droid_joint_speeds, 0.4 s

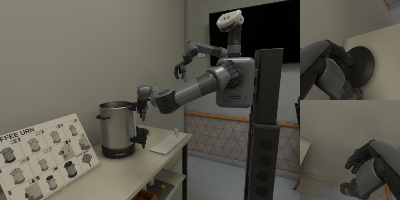R joints 113 128 -90 135 -97 83 -121, 400 -338 398, 1 -1 -100, 87 -50 1, 30, tips 16 23 124, 26 70 125, 6 70 125, -13 40 66. L joints 57 41 -63 101 61 -54 3, 588 -19 160, 9 5 -99, -43 90 1, 55, tips 17 -11 124, 27 -82 124, 6 -83 124, -13 -40 66. Torso joints 672. Base. Camera 116 1163 539, 33 -92 -20, -94 -33 -3

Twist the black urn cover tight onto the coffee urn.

[0.00, 0.00, 0.00, 0.00, 0.00, 0.00, 0.00, 0.68, 0.000, 0.000, 0.000, 0.000, 0.000, 0.000, 0.000, 0.000, 0.000, 0.000, 0.000, 0.000, 0.10, -0.85, -0.07, -1.14, -0.64, 0.05, 1.02, 0.42, 0.000, 0.000, 0.000, 0.000, 0.000, 0.000, 0.000, 0.000, 0.000, 0.000, 0.000, 0.000, 0.000, 0.000, 0.000, 0.000]
